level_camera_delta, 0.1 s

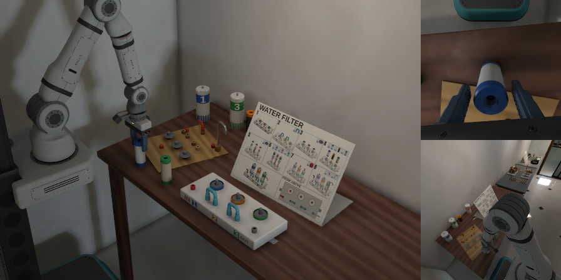R -277 1286 1986, -1 100 -1, -66 0 75, 56. Base. Camera 1375, 0 54 84, 100 0 0

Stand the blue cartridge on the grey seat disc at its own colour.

R500501500501500500460
